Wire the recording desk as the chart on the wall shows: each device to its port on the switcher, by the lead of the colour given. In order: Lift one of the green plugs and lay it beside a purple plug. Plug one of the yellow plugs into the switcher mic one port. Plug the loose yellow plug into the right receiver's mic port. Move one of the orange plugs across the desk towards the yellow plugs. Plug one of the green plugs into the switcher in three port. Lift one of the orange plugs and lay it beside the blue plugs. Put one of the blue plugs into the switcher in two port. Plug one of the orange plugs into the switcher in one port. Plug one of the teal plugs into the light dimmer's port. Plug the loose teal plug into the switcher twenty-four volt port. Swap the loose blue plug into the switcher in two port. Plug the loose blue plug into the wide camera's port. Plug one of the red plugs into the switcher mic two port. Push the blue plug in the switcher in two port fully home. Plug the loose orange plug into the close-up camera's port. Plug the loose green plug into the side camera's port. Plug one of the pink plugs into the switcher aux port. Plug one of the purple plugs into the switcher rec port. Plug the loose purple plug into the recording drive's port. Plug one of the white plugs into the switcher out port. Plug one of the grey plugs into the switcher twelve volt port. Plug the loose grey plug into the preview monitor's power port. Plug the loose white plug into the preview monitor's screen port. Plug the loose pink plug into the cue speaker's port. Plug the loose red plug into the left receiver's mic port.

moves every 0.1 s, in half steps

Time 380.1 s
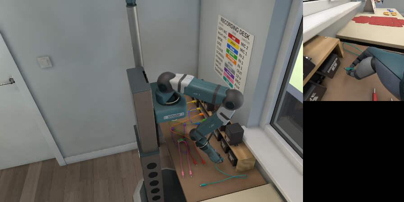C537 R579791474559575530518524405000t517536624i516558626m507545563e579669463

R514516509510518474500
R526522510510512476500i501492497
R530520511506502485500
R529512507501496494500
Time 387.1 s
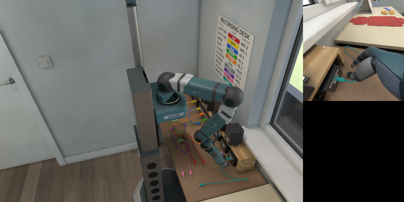C537 R585788466558576529515525404011t515529625i515565626m506543574e578664461

R482486488491476531500
R482488488491474531500
R482488488493474529500
R482488488494474527500
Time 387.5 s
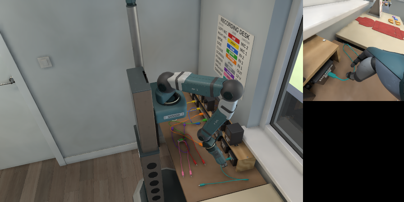C537 R580786464535588532527524407011t515529625i515565626m506543574e574652458

R486488489496472528500
R488490489498472528500
R491492488498472526500
R493492488498470524500
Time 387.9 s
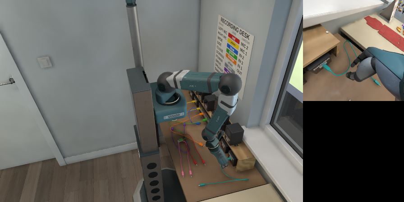C537 R577785462510593535541528413011t515529625i515565626m506543574e571643457

R494492490499468522500
R494494490501468523500
R496496491501468521500
R500496492504468519500
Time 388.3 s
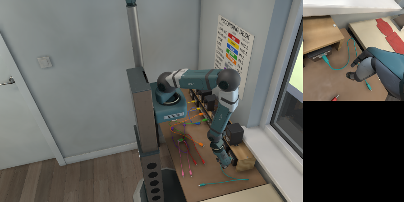C537 R575784460487593535555536425011t515529625i515565626m506543574e569637457

R499498494504468519500
R502498492504468519500
R502500492504466517500
R503500495506466518500
